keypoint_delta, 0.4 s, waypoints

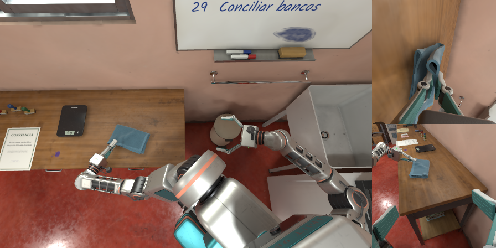R 172 869 230, -85 48 23, 18 -16 97, 144. L -439 1094 229, 38 35 86, 14 -94 33, 5. Camera 1942, 0 95 31, 100 0 0

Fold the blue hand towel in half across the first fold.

R500500500 L500509501500504499501495502
